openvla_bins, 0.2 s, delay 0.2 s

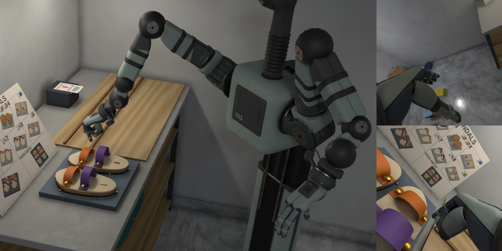R -359 50 1837, -9 88 47, -98 -17 12, 0, tips 17 37 68, 14 40 105, 5 36 62, -8 34 56. L 253 234 1199, -9 87 49, 82 -21 53, 81, tips 13 10 103, 18 -89 104, 3 -90 105, -11 -90 102. Base. Camera 1051, 9 -87 -48

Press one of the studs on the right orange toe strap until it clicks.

127 134 131 128 128 128 0 128 128 128 128 128 128 128 128 128 128 128 128 128 128 128 128 128 128 255 128 128 128 128 128 128 128 128 128 128 128 128 128 128 128
